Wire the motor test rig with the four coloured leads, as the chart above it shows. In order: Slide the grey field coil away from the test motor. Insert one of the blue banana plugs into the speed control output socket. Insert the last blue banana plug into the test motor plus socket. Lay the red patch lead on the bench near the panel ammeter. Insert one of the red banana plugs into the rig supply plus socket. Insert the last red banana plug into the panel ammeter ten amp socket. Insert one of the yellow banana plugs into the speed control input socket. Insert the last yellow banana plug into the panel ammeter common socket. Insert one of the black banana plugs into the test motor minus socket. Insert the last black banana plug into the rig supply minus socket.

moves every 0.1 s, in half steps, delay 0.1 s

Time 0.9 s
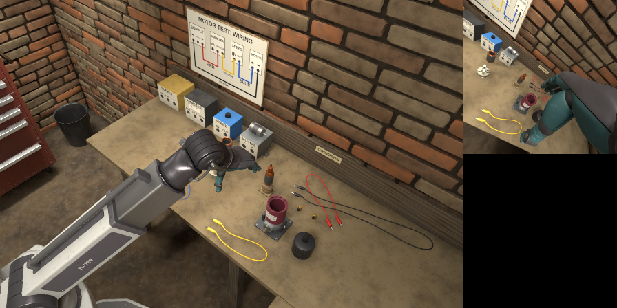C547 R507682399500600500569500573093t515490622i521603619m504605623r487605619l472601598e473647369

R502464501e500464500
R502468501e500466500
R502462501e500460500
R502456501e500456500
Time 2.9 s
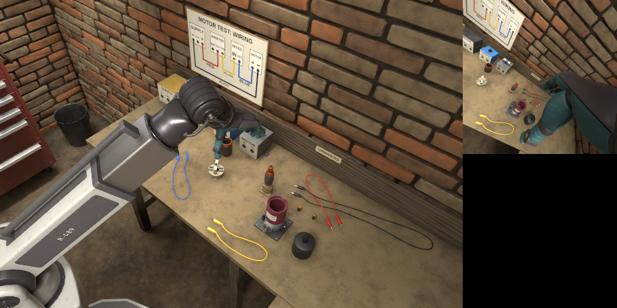C547 R507650399500600500569500573093t515490622i521603619m504605623r487605619l472601598e473615369

B521510500
B535516500
B545520500
B549523500
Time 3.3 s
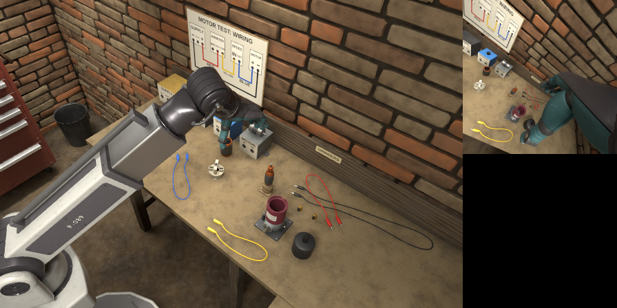C547 R511650410500600500569500573093t515490622i521603619m504605623r487605619l472601598e476615378

B545521500
B537517500
B523510500
B509504500
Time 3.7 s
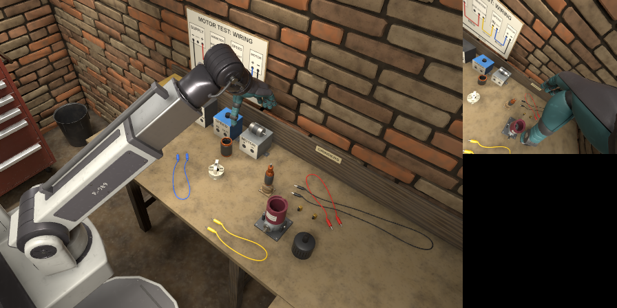C547 R517651428500600500569500573093t515490622i521603619m504605623r487605619l472601598e482615397

hold
hold
hold
hold
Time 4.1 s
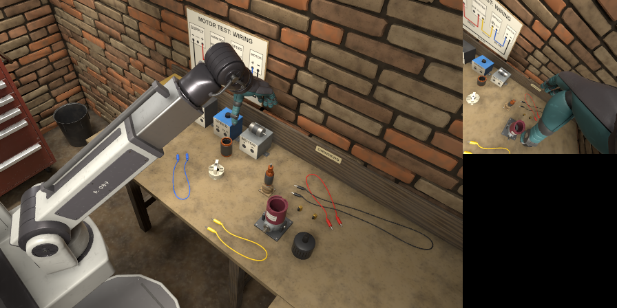C547 R518650429500600500569500573093t515490622i521603619m504605623r487605619l472601598e483615400

R501512513500504500500t500502500i500498501m500498500r500498500l500498501
R498526520500512500500t500506500i500495502m500494500r500494500l500496502
R494548540500522500500t500509500i500492502m500491500r500491500l500494503
R490568556500530500500t500504500i500496501m500495500r500496500l500494503
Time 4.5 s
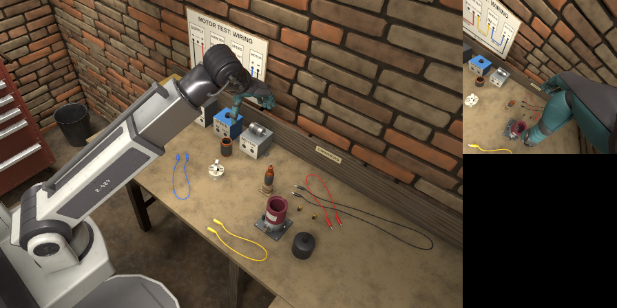C547 R517654432500600500573500568092t515494622i521600620m504601623r488601620l472599600e482617402

R487586571500538500500t500504500i500497501m500495500r500496500
R486596580500544500500t500504500m500496500r500497500l500501500
R485602585500546500500t500499500i500496501m500504500l500499500
R485602585500546500500t500510501i500490502m500500501r500498500
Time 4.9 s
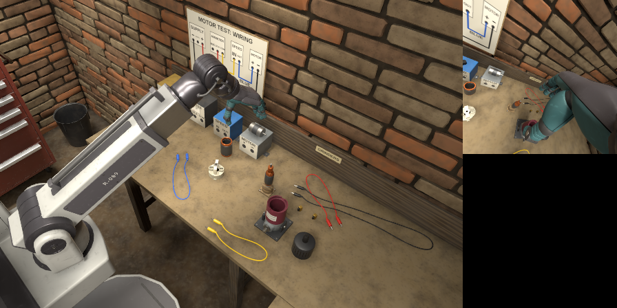C547 R514673448500600500589500545081t515500622i521596621m504595623r488595620l472595602e474632417

R484604586500546500500t500501500i500499500m500498500l500501500
R484604586498546499500t500503500i500501500m500499500l500501500
R485602585501546498500t500498499m500497499l501500500
R487602586501548498500
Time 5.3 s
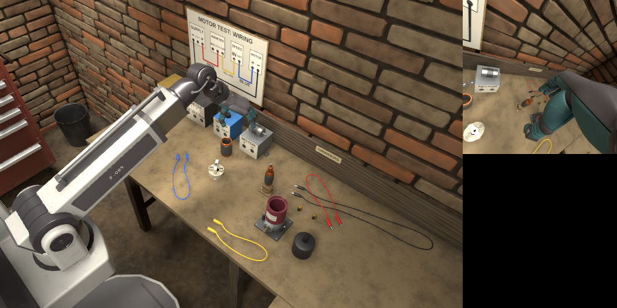C547 R510695466500600499599500512077t515503622i521593622m504595623r488594620l471595602e468650439

R485602585500546500500m500498500
R485602585500546500500t500499500
R485604585502546501500l500499501
R486600583502546501500
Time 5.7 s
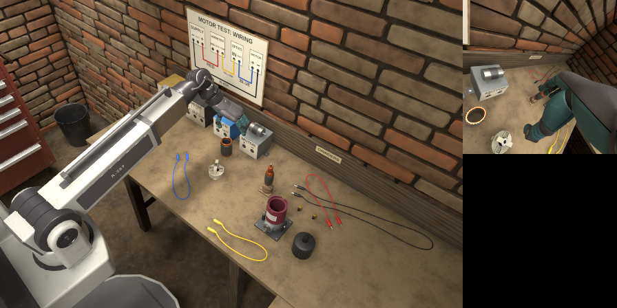C547 R507717484500600499597500478077t515502622i521593622m504593623r488594620l472594602e465668463

R486602583500546500500l499500500
R486600580500544500500
R488590567502538501500
R491576552502532501500
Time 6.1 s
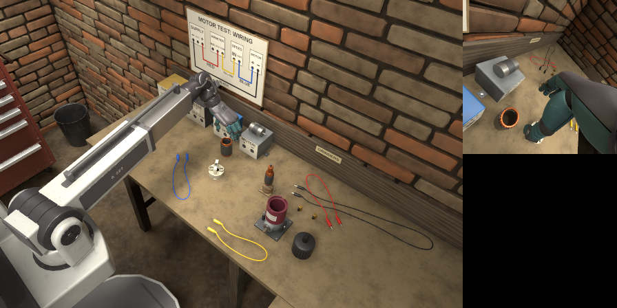C547 R503738501500600499585499447077t515501622i521593622m504593623r488594620l472594603e466686488

R494554533500522500500
R499532516500512500500l501500500
R502514504
hold
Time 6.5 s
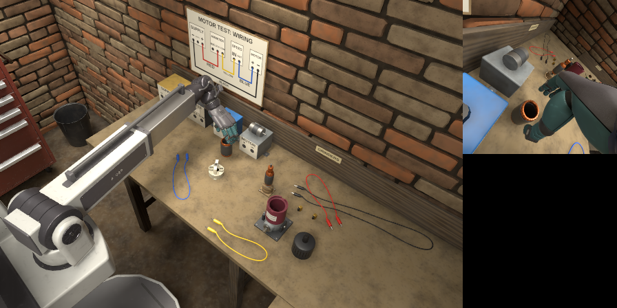C547 R502749507500600499577499436077t515501622i521593622m504593623r488594620l472594602e467697500

hold
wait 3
R503498499
hold
hold
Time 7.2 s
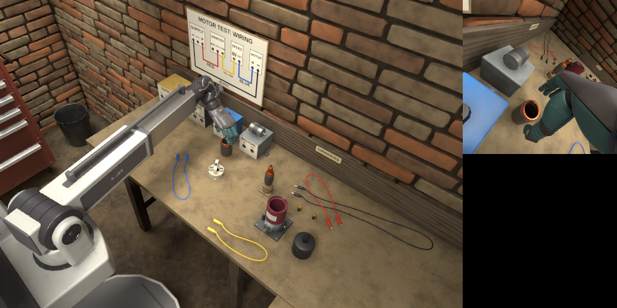C547 R502749507500600500577500436077t515501622i521593622m504593623r488594620l472594602e467697500

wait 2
Rt500497500i501503499m500502500r500494500l500499501
Rt500493500i502507498m501506500r500475497l501484504
Rt500490500i502509497m502509500r502449480l505459498
Rt500491500i502507498m502509500r503447463l508447480
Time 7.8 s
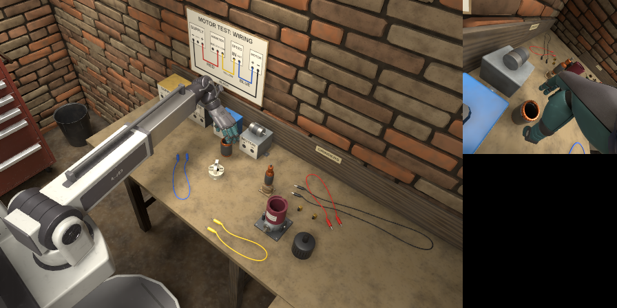C547 R502749507500600500577500436086t515497622i523598621m505597623r487578619l473584605e467697500

Rm501506500r504464463l508457469
hold
Rl503494484
Rr500499497
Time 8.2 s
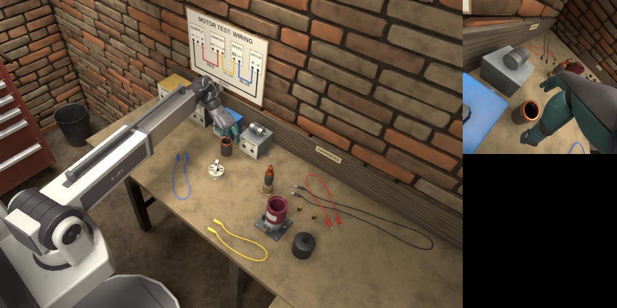C547 R502749507500600500577500436093t515490622i524603619m506604623r491532580l480534578e467697500

R502506497t500504500i500497501m500497500l502499494
R501516496t500507500i500494502m500494500
R501528496502502501500t500510500i500491503m500491500
R501538496t500511500i500490503m500489500
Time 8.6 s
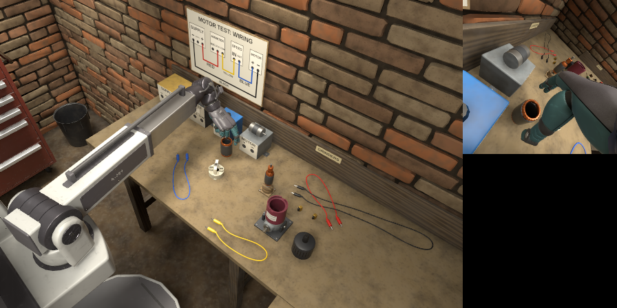C547 R502751507500600500577500436090t515495622i524599621m506600623r491531578l481533571e467699500

R502540497t500512501i499495501m500494500r500500498l501500499
R501540498t500500499i500499500m500501500r500500499l501500500
R501534498t500500499i500499500m500500499
R500526500t500504500i500496501m500496500
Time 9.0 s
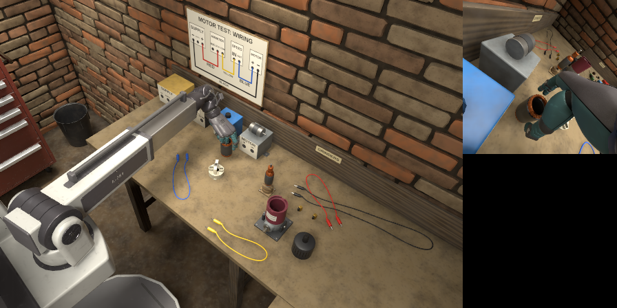C547 R502759506500600500576500435075t515504622i524593622m506594623r491531578l481532570e467706499

R502516501t501525498i499487501m500485499r500499497l501500497
R503508499t500499500i500499500m500499500r501500500l501500500
Rt500494500i500503500m500503500r500500501
Rt500487500
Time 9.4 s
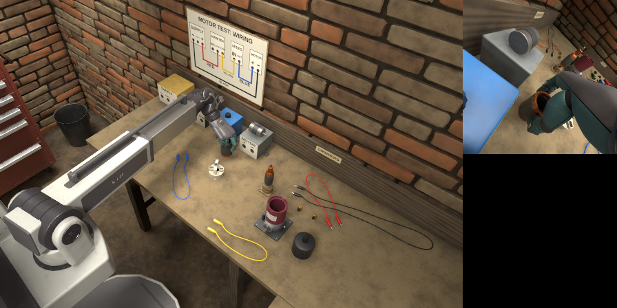C547 R502762506500600500576500435059t515512622i523586623m506587623r492531577l482532569e467709499

Rt500495500i500503500
Rt500502500i500494500m500495500
Rt500504500i500495500m500495500
Rt500505500i500495500m500495500
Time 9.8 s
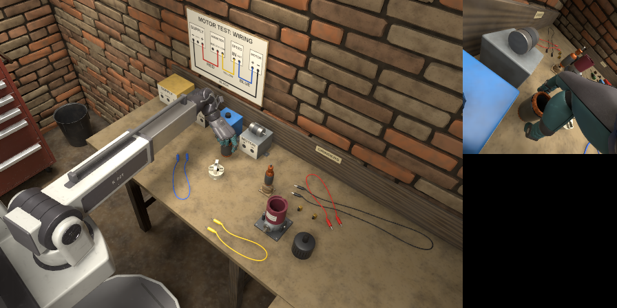C547 R502762506500600500576500435068t515506622i523587623m506589623r491531578l482532570e467709499

Ri500495500m500495500
Rt500503500i500493500m500495500
Rm500495500
Rt500503500i500495500m500495500
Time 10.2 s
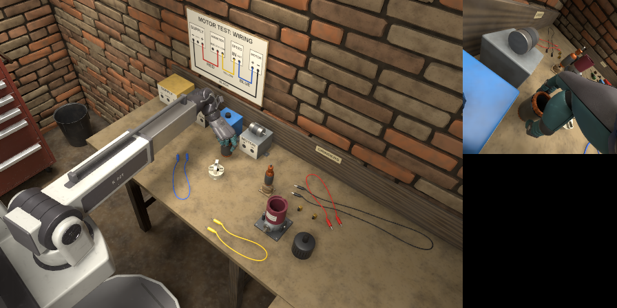C547 R502762506500600500576500435057t515510622i523580623m506583623r491531578l482532570e467709499

Rt500503500i500495500m500495500
Rt500504500i501500500m500495500
Rt500504500i500501500m501495500
Rt500504500m501498500
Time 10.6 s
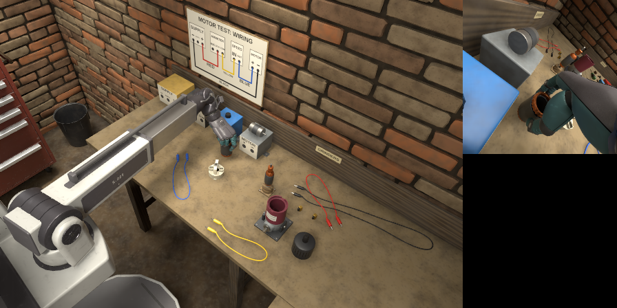C547 R502762506500600500576500435049t515514622i524578623m506577623r491531578l482532570e467709499

Rt500505499i499497500m500497499r500500499
Rt501515497i499491499m499492497r500499496l501500498
Rt502524494i499487498m499487496l502499496
Rt502525493i499487498m500486496r500499496
Rt502526493i499486498m500485496r500499496l502500496
Rr500499496l501499496
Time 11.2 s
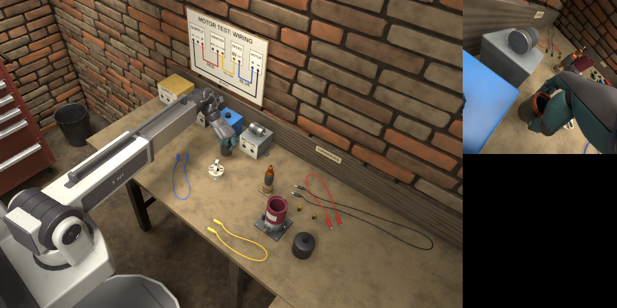C547 R502762506500600500576500435045t516516622i523576623m506576623r491530575l483531566e467709499

Rr500499496l501499496
Rr500499496l501499496
R500498500r500499496l501500496
R500494500t501525493r500499496
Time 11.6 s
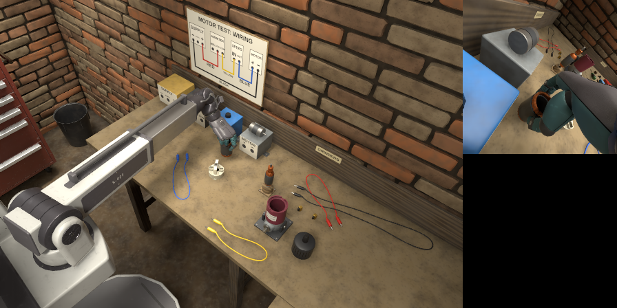C547 R502762506500600500576500435045t516516622i524576623m506576623r492529571l483530561e467709499

R501490498r500499496l500500498
R499484494500498500500r500500496l500501498
R496484485
R490490472
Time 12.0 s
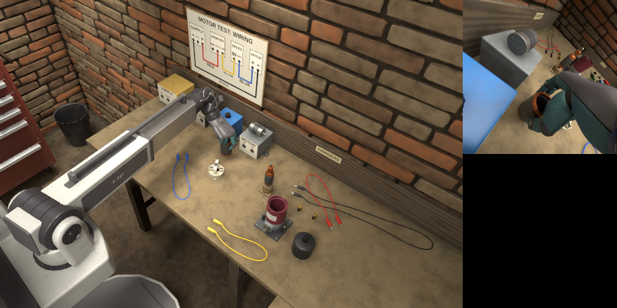C547 R502761506500600500577500436045t515516622i524576623m506576623r492528567l483531557e467708499

R489492463t502526493r500500497
R488494460
R489500466
R493506478
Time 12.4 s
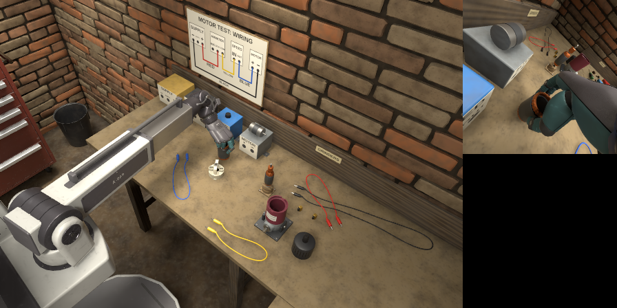C547 R499760498500600500577500436045t515516622i524576623m506576623r492528565l483531556e464706492

R498508489
R499508497
R501504498
R502500501
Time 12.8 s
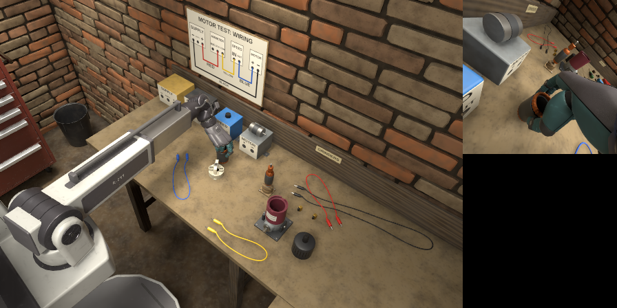C547 R498762496500600500577500436045t515516622i524576623m506576623r492528565l483531556e463708489

hold
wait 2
R501500498t501513498i499494500m500493499r500500499
Rt499500500i500499500m500501500r500500499
Rt500499500i500501500r499500500
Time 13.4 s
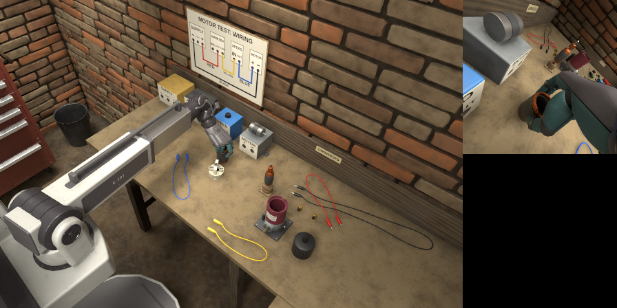C547 R498762496500600500577500436046t515516622i524576623m506577623r492528565l483531556e463709489

Rr499500500
Rt500499500i500501500m500501500r500500499
Rr500500499
Rt500495500i500505500m500505500r501500500l500500501
Rt500493500i500508500m500508500r500500504l500500502
Rt500492500i500511500m500510500r500502509l500500509
Rt500491500i500511499m500511500l499501510
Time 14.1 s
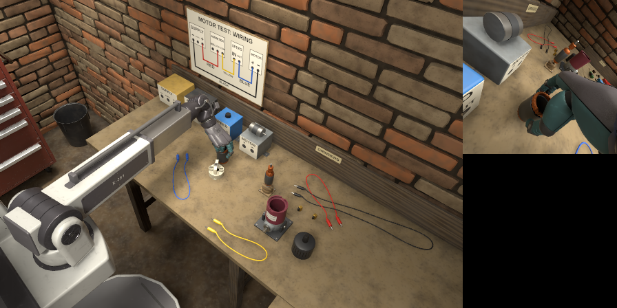C547 R498762496500600500577500436058t515510622i524582623m506583623r492528566l483531557e463709489

Rr499502508l499501507
Rt500497500r499501503
Rr500501503l500501505
Rr500501502
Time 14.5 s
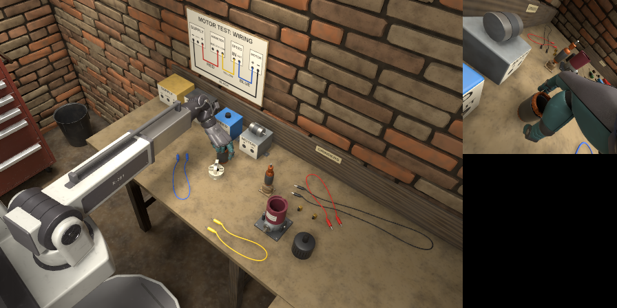C547 R498762496500600500577500436077t515501622i524593622m506593623r491530576l482532566e463709489

Rl500501502
Rl500500501
Rl500500501
hold
R503492499
R503478499
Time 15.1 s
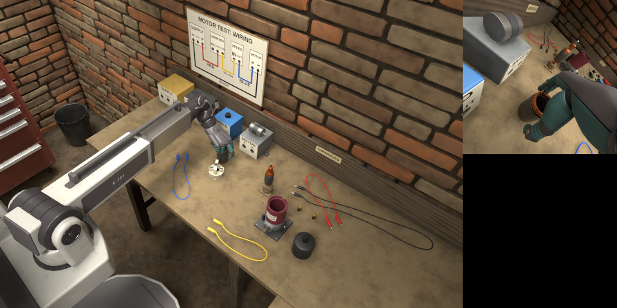C547 R498762496500600500577500436077t515502622i524593622m506593623r491531578l482532570e463709489

R501458498
R501440498
R503440499
R503452499
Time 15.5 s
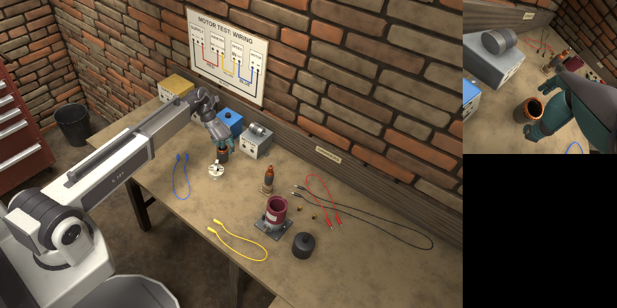C547 R498752496500600500577500436077t515502622i524593622m506593623r491531578l482532570e463702489

R502470501
R500486500
hold
R503500499
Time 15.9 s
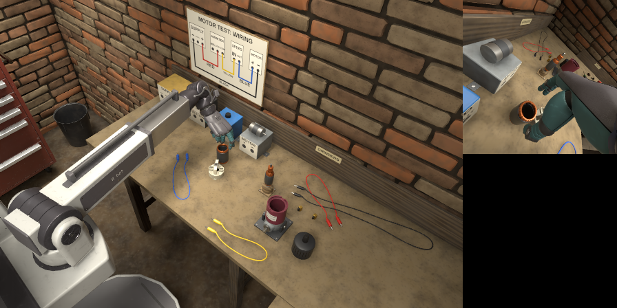C547 R498747496500600500577500436077t515502622i524593622m506593623r491531578l482532570e463695489

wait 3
Rt500499500i499502500m500496500
Rt500495500i496505498m499481497
Rt500491500i494508497m498461485
Rt500490500i494508497m500454473
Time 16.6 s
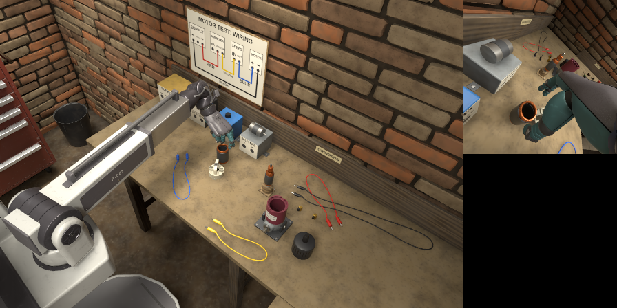C547 R498747496500600500577500436077t515501622i523594622m506591623r491531578l482532570e463695489

Ri495506498m501466474
Rm502483483
Rm501494492
Rm500496492
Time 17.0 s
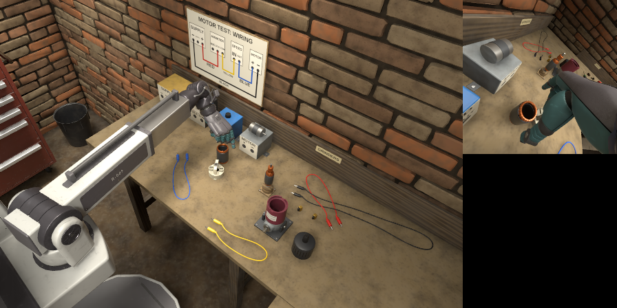C547 R498747496500600500577500436067t515491622i516603619m506541595r491531578l482532570e463695489

R498500499t500502500i500499501
R488504499500494500500t500505500i500495502
R472512498501486498500t500508500i500492502m500499498
R447522495505476496500t500510500i500491503
